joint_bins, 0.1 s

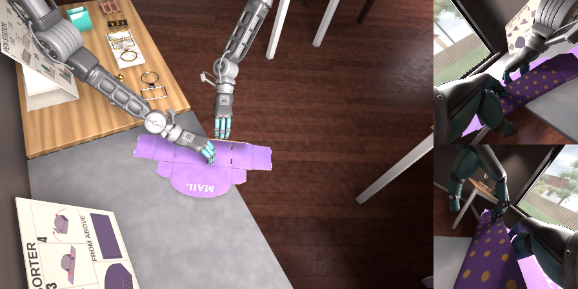R joints 9 -7 -35 48 -49 3 46, 474 96 765, 33 26 -91, 71 57 41, 0, tips 21 65 111, 19 72 125, -2 72 124, -14 71 121. L joints 48 47 -116 90 -55 -31 129, 417 184 803, 23 -15 -96, -82 51 -27, 67, tips 15 -6 124, 21 -87 125, 5 -90 125, -13 -88 122. Torso joints 545. Base. Camera 924 -209 1607, -46 36 -81, 53 84 7

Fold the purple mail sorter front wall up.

128 128 128 128 128 128 128 0 128 128 128 129 128 128 128 128 128 128 128 128 128 128 128 128 127 129 128 175 128 126 128 129 131 128 128 130 128 128 131 128 128 128 128 128
